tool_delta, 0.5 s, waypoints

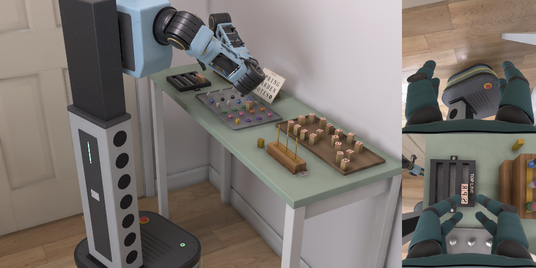R 15 705 1926, -22 88 43, 88 -1 47, 24, tips 19 -20 131, 19 20 131, -19 20 131, -19 -20 131. L -452 1162 1970, 0 100 0, 95 0 30, 112, tips 19 66 131, 19 -66 131, -19 -66 131, -19 66 131. Base. Camera 1626, -1 47 88, 100 1 0

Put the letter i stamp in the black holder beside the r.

R312520401507499489500i500500500m500500500r500500500 L500500500
